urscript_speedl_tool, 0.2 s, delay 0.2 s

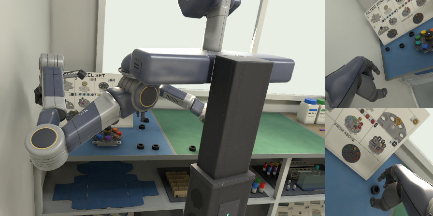R -58 535 1406, -1 100 0, -38 0 93, 31, tips 15 15 124, 15 79 126, 7 43 74, -10 40 66, -21 39 59. L -367 397 981, 0 100 0, 47 0 -88, 26, tips 15 -18 125, 15 -75 125, 7 -43 74, -10 -40 66, -22 -39 60. Base. Camera 613, 4 32 95, 99 -11 0

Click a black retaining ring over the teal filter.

speedl(in_tool([-0.013, 0.017, 0.068, -0.02, 0.00, 0.19]), a=5) # right
rq_move(172) # right
set_thumb([0.000, 0.000, 0.000]) # right
set_index([0.000, 0.000, 0.000]) # right
set_middle([0.000, 0.000, 0.000]) # right
set_ring([0.000, 0.000, 0.000]) # right
set_little([0.000, 0.000, 0.000]) # right
speedl(in_tool([0.000, 0.000, 0.000, 0.00, 0.00, 0.00]), a=5) # left
rq_move(186) # left
set_thumb([0.000, 0.000, 0.000]) # left
set_index([0.000, 0.000, 0.000]) # left
set_middle([0.000, 0.000, 0.000]) # left
set_ring([0.000, 0.000, 0.000]) # left
set_little([0.000, 0.000, 0.000]) # left
set_base([0.000, 0.000, 0.00])
